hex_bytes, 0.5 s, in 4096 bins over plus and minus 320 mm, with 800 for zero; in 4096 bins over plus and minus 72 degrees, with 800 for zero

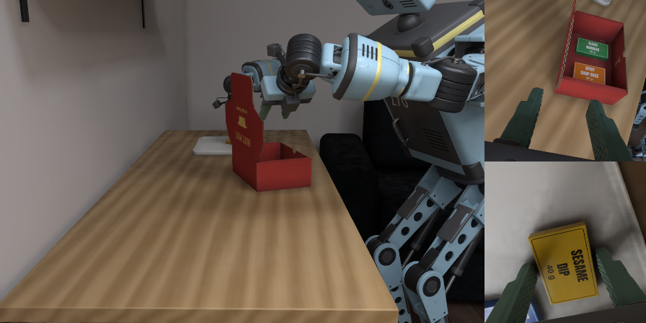R -25 388 1898, 1 100 1, 27 -1 96, 61. L 73 179 1179, -23 64 73, 95 -1 30, 45. Base. Camera 404, 0 24 97, 100 1 0

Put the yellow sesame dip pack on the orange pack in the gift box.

800800800800800800805800800800800800800973800800800
